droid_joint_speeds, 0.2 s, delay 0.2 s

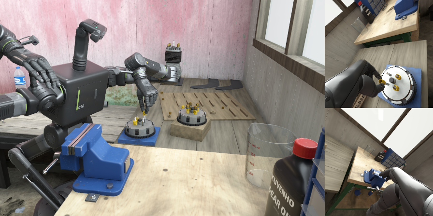R joints 164 90 -76 126 -80 103 -144, 329 -378 303, 34 0 -94, 94 1 34, 96, tips 15 -12 123, 21 106 124, 4 106 125, -13 107 122, -28 104 102. L joints 107 27 -64 123 70 -99 67, 447 21 123, 0 0 -100, -92 39 0, 3, tips 15 -34 124, 16 -59 125, 7 -45 62, -10 -42 56, -22 -42 51. Torso joints 126. Base. Camera 1056 -906 541, -46 82 -34, 87 50 2

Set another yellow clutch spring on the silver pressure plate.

[0.00, 0.00, 0.00, 0.00, 0.00, 0.00, 0.00, 0.00, 0.000, 0.000, 0.000, 0.000, 0.000, 0.000, 0.000, 0.000, 0.000, 0.000, 0.000, 0.000, 0.000, 0.000, 0.000, -0.14, 0.02, -0.10, 0.07, -0.17, 0.07, 0.03, 1.00, 0.000, 0.000, 0.000, 0.000, 0.000, 0.000, 0.000, 0.000, 0.000, 0.000, 0.000, 0.000, 0.000, 0.000, 0.000, 0.000, 0.000, 0.000, 0.00]
